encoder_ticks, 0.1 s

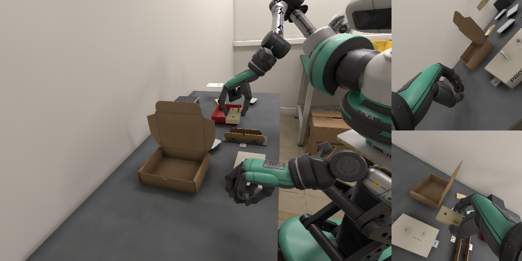R joints -2 132 34 138 87 -65 111, 448 -180 171, 11 17 -98, 85 -53 0, 34, tips 15 22 124, 24 71 125, 7 72 125, -10 42 56, -22 42 51. L joints 52 53 -45 129 38 -52 20, 534 74 84, 45 -13 -88, -63 65 -42, 22, tips 16 -27 124, 24 -64 125, 6 -64 125, -10 -43 56, -22 -42 51. Torso joints 171. Base. Camera 680 405 463, -15 -86 -49, -97 22 -9
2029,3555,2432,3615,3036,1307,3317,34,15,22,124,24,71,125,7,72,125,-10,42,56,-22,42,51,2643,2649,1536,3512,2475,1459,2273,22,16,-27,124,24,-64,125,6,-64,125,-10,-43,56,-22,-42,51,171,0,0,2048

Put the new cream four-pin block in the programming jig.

1893,3644,2570,3600,3030,1270,3443,19,19,50,115,22,56,121,6,59,121,-10,42,56,-21,41,51,2642,2649,1535,3510,2474,1462,2272,7,18,-45,118,22,-54,122,6,-57,122,-10,-43,56,-21,-41,51,172,0,0,2048
